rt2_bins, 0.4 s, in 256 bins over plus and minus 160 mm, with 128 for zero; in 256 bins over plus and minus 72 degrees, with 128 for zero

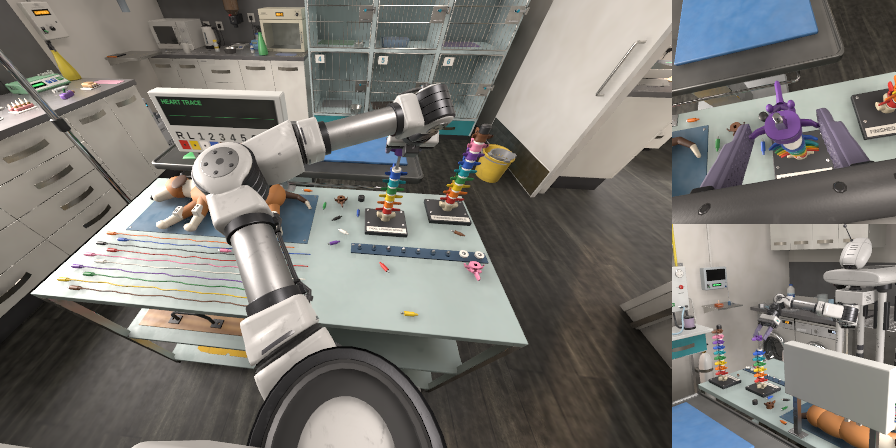R 847 -117 299, 70 2 -71, 3 -100 0, 63. Base. Camera 250 8 607, 69 7 -72, 10 -100 0

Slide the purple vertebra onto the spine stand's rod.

0 128 128 98 128 128 128 132 128 128 128
